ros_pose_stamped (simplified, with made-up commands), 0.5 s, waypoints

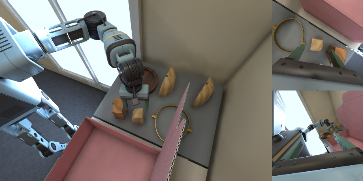R 395 -97 1323, -25 97 -7, 95 23 -21, 110. L 397 534 1000, 23 -13 -97, -67 -74 -5, 83. Base. Camera 629 412 1596, -44 25 -86, 58 81 -6
right_pose: {position: {x: 0.3952, y: -0.0971, z: 1.3230}, orientation: {x: -0.507, y: -0.529, z: -0.357, w: 0.579}}
right_gripper: {position: 0.1100}
left_pose: {position: {x: 0.3969, y: 0.5338, z: 1.0000}, orientation: {x: 0.923, y: -0.360, z: 0.130, w: 0.021}}
left_gripper: {position: 0.0830}
base: {forward: 0.0000, left: 0.0000, turn_left: 0.000}

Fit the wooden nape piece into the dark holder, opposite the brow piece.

right_pose: {position: {x: 0.3953, y: -0.0972, z: 1.3229}, orientation: {x: -0.507, y: -0.530, z: -0.357, w: 0.579}}
left_pose: {position: {x: 0.4041, y: 0.5271, z: 0.9163}, orientation: {x: 0.925, y: -0.355, z: 0.131, w: 0.029}}
base: {forward: -0.0001, left: 0.0002, turn_left: 0.000}
